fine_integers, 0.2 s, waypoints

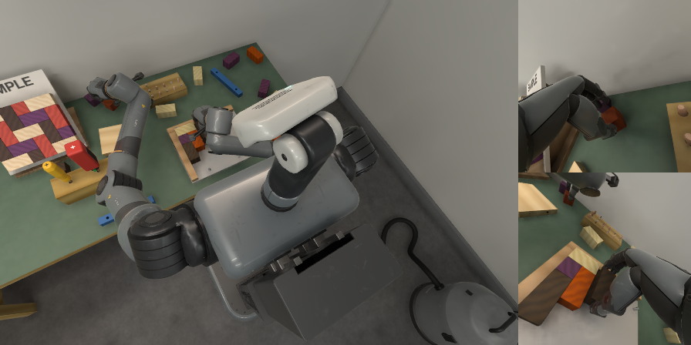R 478 -11 64, 3 0 -100, 100 0 3, 68, tips 17 6 124, 27 90 125, 6 90 124, -14 43 57. L 763 247 50, 19 13 -97, -80 -56 -23, 45, tips 16 -16 124, 26 -77 125, 6 -77 125, -13 -41 67. Base. Camera -43 147 905, 30 -28 -91, -49 -87 10
47762,-1121,6426,22092,22059,370,6772,1668,555,12380,2748,8963,12462,560,8992,12448,-1357,4301,5652,76286,24711,4958,-25961,13571,-1639,4466,1639,-1618,12382,2632,-7746,12485,560,-7722,12466,-1315,-4068,6660,0,0,0

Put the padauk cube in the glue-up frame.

47774,-1086,4573,22091,22046,392,5391,1664,654,12379,2748,8914,12461,560,8944,12449,-1344,4262,5651,76287,24747,3222,-25998,13488,-1632,3057,1639,-2262,12382,2582,-7151,12485,560,-7127,12466,-1321,-4067,6670,1,0,-3
